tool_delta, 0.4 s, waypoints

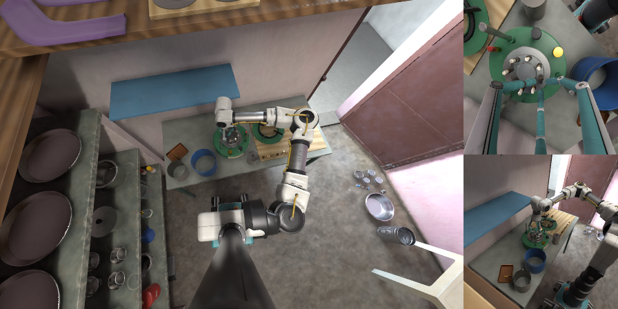R -41 906 482, 1 100 0, -92 0 -40, 23, tips 0 -18 199, 16 9 199, -15 9 199. Base. Camera 1078, 0 93 36, 100 0 0

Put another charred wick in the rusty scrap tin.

R499501507500500501501t500500500i500500500m500500500 B500500500
